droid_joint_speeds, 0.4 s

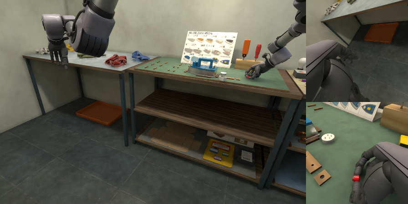R joints -18 56 54 127 -35 -35, 286 -638 796, 19 49 -85, 87 -49 -9, 3, tips 15 32 108, 22 57 109, 5 43 68, -11 41 61, -27 39 55. L joints 21 21 80 23 -65 -4, 592 425 930, 0 0 -100, -100 0 0, 96, tips 15 12 123, 26 -105 124, 5 -106 125, -16 -106 122, -40 -102 103. Torso joints 556. Base. Camera -384 433 1141, 80 -42 -43, -47 -88 1

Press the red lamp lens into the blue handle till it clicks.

[-0.21, 0.05, 0.33, -0.25, 0.34, 0.27, 1.00, 0.000, 0.000, 0.000, 0.000, 0.000, 0.000, 0.000, 0.000, 0.000, 0.000, 0.000, 0.000, 0.000, 0.000, 0.000, 0.00, 0.00, 0.00, 0.00, 0.00, 0.00, 0.00, 0.000, 0.000, 0.000, 0.000, 0.000, 0.000, 0.000, 0.000, 0.000, 0.000, 0.000, 0.000, 0.000, 0.000, 0.000, 0.000, 0.000, 0.000, 0.000]
